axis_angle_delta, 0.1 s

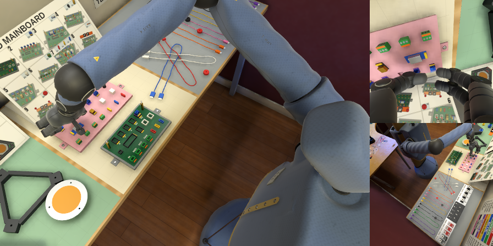R 840 171 795, 49 7 -87, 21 96 20, 16, tips 0 -20 159, 15 19 160, -15 19 160. Base. Camera 233 352 1618, 27 -44 -85, -83 -56 3

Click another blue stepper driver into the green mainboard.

position: 0.2 0.2 0.2; rotation: -0.28 0.18 0.94 15.5; gripper: 1.7; thumb: 0.0 0.0 0.0; index: 0.0 -0.1 0.0; middle: 0.0 -0.1 0.0
base: 0.0 0.0 0.0
